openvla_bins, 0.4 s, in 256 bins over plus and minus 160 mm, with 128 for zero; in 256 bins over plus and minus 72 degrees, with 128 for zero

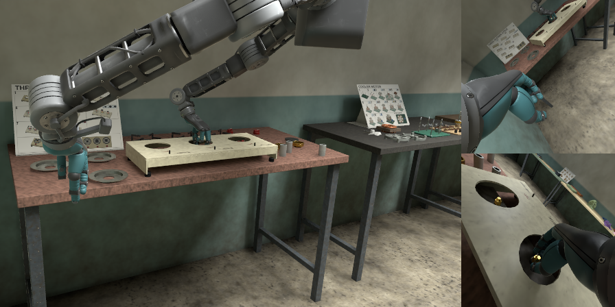R -128 -31 1673, -6 96 26, 85 19 -48, 19, tips 15 30 124, 23 64 125, 6 64 125, -10 40 66. L -310 78 800, -5 96 27, 23 28 -93, 27, tips 15 -26 125, 24 -68 125, 6 -68 125, -10 -40 66. Base. Camera 490, 6 -96 -27

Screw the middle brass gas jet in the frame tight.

128 128 128 128 128 128 26 128 132 128 128 125 128 128 124 128 128 128 128 128 128 128 128 128 128 72 128 128 128 128 128 128 128 128 128 128 128 128 128 128 128
